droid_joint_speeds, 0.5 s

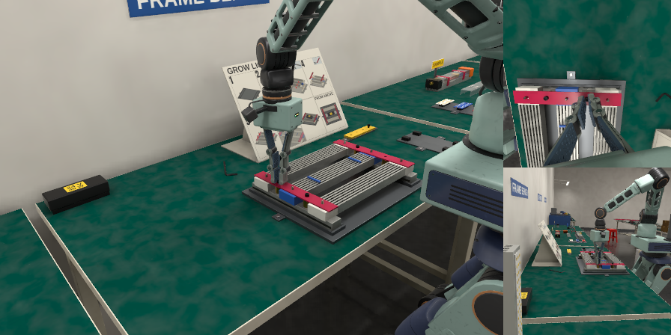R joints -73 51 -59 114 58 53 55, 419 208 879, -2 1 -100, 96 28 -2, 8. Torso joints 372. Base. Camera -203 784 1302, 71 -56 -43, -64 -77 -5

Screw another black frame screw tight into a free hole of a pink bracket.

[-0.14, 0.24, -0.27, 0.00, 0.24, 0.25, 1.84, 1.00, -0.001, 0.000, 0.000, 0.000]
